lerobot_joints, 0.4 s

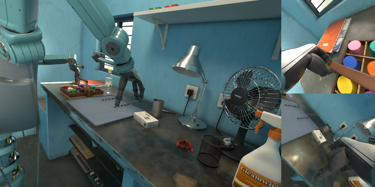R joints 23 146 -57 127 -1 15 118, 302 -500 206, 0 0 -100, 100 0 0, 96, tips 15 -12 123, 21 106 124, 4 106 125. L joints 65 44 -57 92 31 -96 81, 579 350 86, 0 0 -100, -67 -74 0, 21, tips 16 -30 124, 21 -66 125, 4 -66 125. Torso joints 331. Base. Camera -102 -837 376, 79 56 -25, 60 -79 13
{"right_j1.pos": 23.4, "right_j2.pos": 146.4, "right_j3.pos": -56.7, "right_j4.pos": 126.7, "right_j5.pos": -0.8, "right_j6.pos": 15.0, "right_j7.pos": 118.0, "right_grip.pos": 100, "right_thumb_x.pos": 15.0, "right_thumb_y.pos": -11.9, "right_thumb_z.pos": 123.1, "right_index_x.pos": 21.2, "right_index_y.pos": 105.6, "right_index_z.pos": 124.3, "right_middle_x.pos": 4.1, "right_middle_y.pos": 106.2, "right_middle_z.pos": 125.3, "left_j1.pos": 64.7, "left_j2.pos": 44.4, "left_j3.pos": -56.6, "left_j4.pos": 91.6, "left_j5.pos": 30.8, "left_j6.pos": -95.8, "left_j7.pos": 81.0, "left_grip.pos": 22, "left_thumb_x.pos": 15.6, "left_thumb_y.pos": -30.2, "left_thumb_z.pos": 123.8, "left_index_x.pos": 21.0, "left_index_y.pos": -66.1, "left_index_z.pos": 124.8, "left_middle_x.pos": 4.1, "left_middle_y.pos": -66.1, "left_middle_z.pos": 125.2, "t1.pos": 330.6, "forward.pos": 0.0, "left.pos": 0.0, "turn_left.pos": 0.0}

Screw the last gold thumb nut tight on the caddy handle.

{"right_j1.pos": 23.5, "right_j2.pos": 146.5, "right_j3.pos": -56.7, "right_j4.pos": 126.7, "right_j5.pos": -0.8, "right_j6.pos": 15.0, "right_j7.pos": 118.0, "right_grip.pos": 100, "right_thumb_x.pos": 15.0, "right_thumb_y.pos": -11.9, "right_thumb_z.pos": 123.1, "right_index_x.pos": 21.2, "right_index_y.pos": 105.6, "right_index_z.pos": 124.3, "right_middle_x.pos": 4.0, "right_middle_y.pos": 106.1, "right_middle_z.pos": 125.3, "left_j1.pos": 62.8, "left_j2.pos": 50.3, "left_j3.pos": -55.8, "left_j4.pos": 95.6, "left_j5.pos": 35.8, "left_j6.pos": -83.9, "left_j7.pos": 66.6, "left_grip.pos": 5, "left_thumb_x.pos": 15.6, "left_thumb_y.pos": -36.5, "left_thumb_z.pos": 122.6, "left_index_x.pos": 20.9, "left_index_y.pos": -62.4, "left_index_z.pos": 124.0, "left_middle_x.pos": 4.3, "left_middle_y.pos": -63.1, "left_middle_z.pos": 124.2, "t1.pos": 330.6, "forward.pos": 0.1, "left.pos": -0.1, "turn_left.pos": 0.0}
